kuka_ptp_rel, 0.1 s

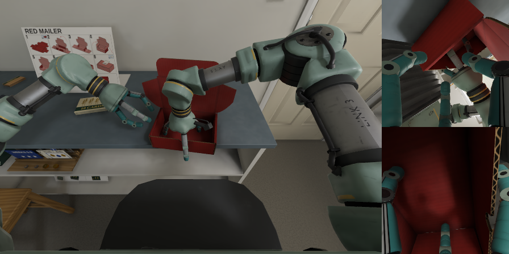R joints 105 7 -110 101 -104 83 118, 440 30 815, 3 -1 -100, -62 79 -3, 142, tips 0 -76 149, 71 41 146, -71 41 146. L joints 71 54 -61 101 -88 91 -6, 468 163 908, -9 -73 -68, 93 -30 19, 62, tips 0 38 147, 35 -20 147, -34 -19 147. Torso joints 238. Base. Head 0 49. Camera 102 3 1271, 66 0 -75, 0 -100 0

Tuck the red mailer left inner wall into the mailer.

R: PTP_REL {A1 -0.01, A2 -0.21, A3 -0.32, A4 -1.03, A5 -0.14, A6 -0.18, A7 -1.57}
R: SET_thumb({thumb_x 0.0, thumb_y -2.4, thumb_z -0.6})
L: PTP_REL {A1 0.37, A2 1.28, A3 0.10, A4 0.83, A5 -0.57, A6 -0.07, A7 2.96}
L: GRIP(62.4)
L: SET_index({index_x -1.6, index_y 0.9, index_z 0.1})
L: SET_middle({middle_x 1.7, middle_y 1.2, middle_z -0.8})
